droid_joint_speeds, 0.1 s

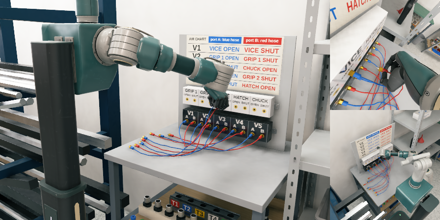R joints 67 34 -74 82 43 -104 137, 628 -207 192, 21 14 -97, -1 -99 -14, 0, tips 18 35 106, 19 56 108, 7 45 63, -10 43 56, -22 42 50. Torso joints 866. Base. Camera -649 -842 562, 78 57 -26, 59 -80 0

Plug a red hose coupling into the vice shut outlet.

[0.01, -0.02, 0.00, -0.06, -0.01, 0.03, -0.03, 1.00, -0.001, 0.011, 0.000, 0.000, 0.000, 0.000, 0.000, 0.000, 0.000, 0.000, 0.000, 0.000, 0.000, 0.000, 0.000, 0.000, 0.000, 0.000, 0.00]
